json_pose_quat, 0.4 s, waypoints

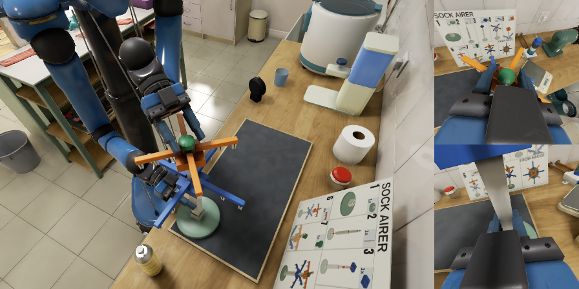R 641 -144 1143, 92 29 -27, 30 -95 0, 26. L 647 -142 1434, 84 -9 -53, -11 -99 0, 53. Base. Camera 947 -328 1832, -48 44 -76, 68 73 0
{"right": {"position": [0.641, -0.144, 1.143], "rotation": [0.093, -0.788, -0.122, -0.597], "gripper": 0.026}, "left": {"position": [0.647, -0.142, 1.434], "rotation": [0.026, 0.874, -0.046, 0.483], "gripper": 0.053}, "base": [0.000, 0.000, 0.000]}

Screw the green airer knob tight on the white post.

{"right": {"position": [0.640, -0.144, 1.143], "rotation": [0.095, -0.784, -0.122, -0.601], "gripper": 0.014}, "left": {"position": [0.647, -0.141, 1.434], "rotation": [-0.125, 0.847, 0.224, 0.465]}}
